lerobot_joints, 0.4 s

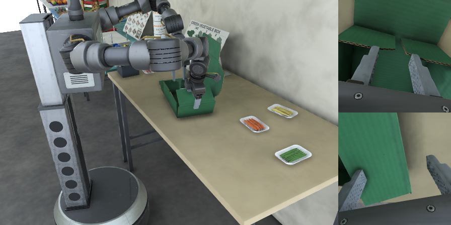R joints 103 41 -108 104 -57 20 -29, 519 -198 930, -4 40 -91, 10 -91 -40, 90. L joints 108 10 -115 101 -65 13 98, 504 87 910, 1 0 -100, 99 13 1, 45. Torso joints 688. Base. Camera 269 -1344 1517, 11 86 -49, 99 -14 -3
{"right_j1.pos": 103.2, "right_j2.pos": 41.0, "right_j3.pos": -108.1, "right_j4.pos": 104.3, "right_j5.pos": -57.4, "right_j6.pos": 19.5, "right_j7.pos": -28.6, "right_grip.pos": 82, "left_j1.pos": 108.3, "left_j2.pos": 10.1, "left_j3.pos": -115.0, "left_j4.pos": 101.3, "left_j5.pos": -65.2, "left_j6.pos": 12.9, "left_j7.pos": 97.5, "left_grip.pos": 41, "t1.pos": 688.4, "forward.pos": 0.0, "left.pos": 0.0, "turn_left.pos": 0.0}

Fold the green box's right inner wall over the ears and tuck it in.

{"right_j1.pos": 100.5, "right_j2.pos": 40.2, "right_j3.pos": -107.9, "right_j4.pos": 103.9, "right_j5.pos": -55.4, "right_j6.pos": 17.9, "right_j7.pos": -28.6, "right_grip.pos": 67, "left_j1.pos": 107.5, "left_j2.pos": 10.1, "left_j3.pos": -115.4, "left_j4.pos": 101.0, "left_j5.pos": -64.9, "left_j6.pos": 12.5, "left_j7.pos": 97.2, "left_grip.pos": 42, "t1.pos": 687.9, "forward.pos": 0.0, "left.pos": 0.0, "turn_left.pos": 0.0}
